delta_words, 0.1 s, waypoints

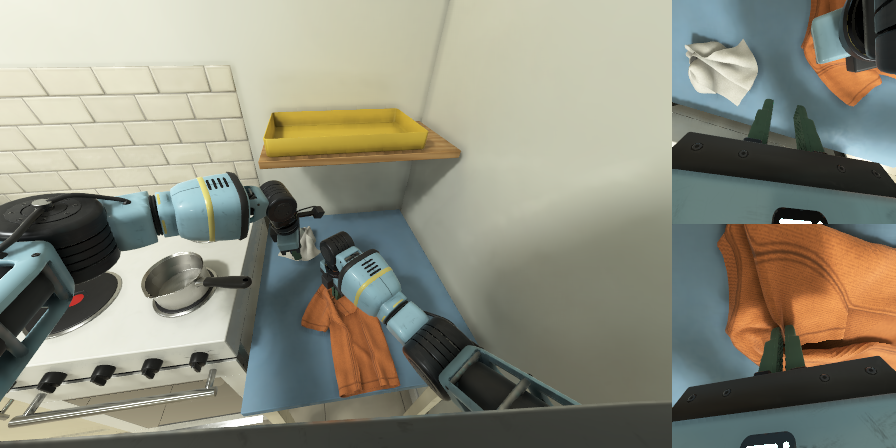R 3 628 402, 0 100 -1, 59 0 -81, 5. L -112 480 449, 8 97 21, 13 20 -97, 28. Base. Head -3 40. Camera 1448, 0 64 76, 100 0 0

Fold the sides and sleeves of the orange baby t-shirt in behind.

R right 2 near 1 tipaway 0 open 1 L right 1 down 1 B500500500
